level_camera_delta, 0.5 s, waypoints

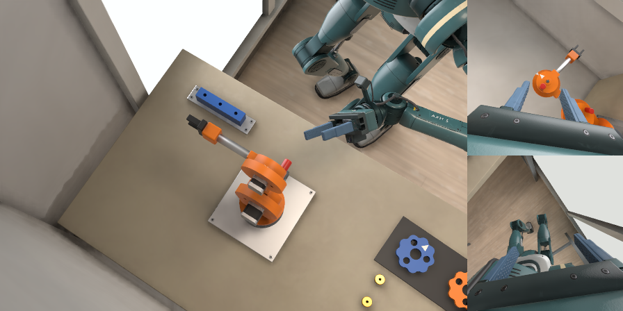R 103 1261 929, 0 100 0, -53 0 85, 110. L 129 1252 402, -85 -33 -40, -46 84 29, 60. Base. Camera 1548, -4 96 27, 100 5 0

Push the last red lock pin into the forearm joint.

done
